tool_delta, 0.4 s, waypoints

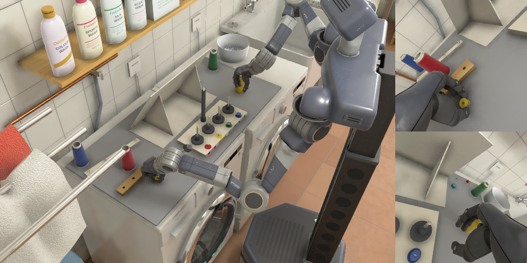R 196 1093 1408, 0 100 -1, -52 1 86, 29, tips 14 25 124, 24 69 125, 6 69 125, -10 40 66, -21 39 60. L -156 1205 981, 0 100 0, 70 0 -72, 15, tips 15 -31 125, 24 -61 126, 6 -61 125, -10 -40 66, -21 -39 59. Base. Camera 1229, 0 70 72, 100 0 0

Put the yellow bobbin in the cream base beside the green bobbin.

R469560477499500470501t500500500i499500500m500500500r500500500l500500500 L509502486500500497485t502486495i499506498m500506498r500500495l501500496 B500500500
